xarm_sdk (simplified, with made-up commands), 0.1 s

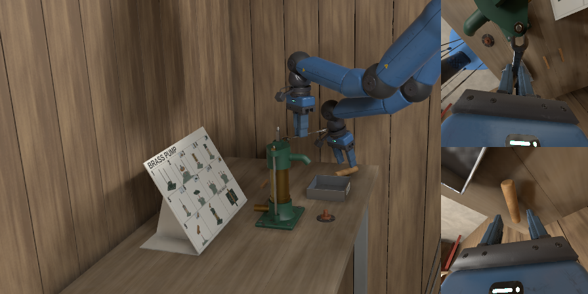R 463 -417 847, -20 -28 -94, 82 -57 0, 52. L 559 -109 1037, 0 0 -100, 75 -66 0, 13. Base. Camera 141 1584 1497, 37 -89 -27, -93 -37 -6
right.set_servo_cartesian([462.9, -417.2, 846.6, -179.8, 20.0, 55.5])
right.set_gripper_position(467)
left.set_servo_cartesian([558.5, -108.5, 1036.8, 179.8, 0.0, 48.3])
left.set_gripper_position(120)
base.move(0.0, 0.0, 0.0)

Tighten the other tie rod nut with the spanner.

right.set_servo_cartesian([462.7, -417.0, 846.7, -179.8, 20.0, 55.5])
left.set_servo_cartesian([559.6, -105.3, 1037.5, 179.8, 0.1, 48.6])
left.set_gripper_position(0)
base.move(0.0, 0.2, 0.0)
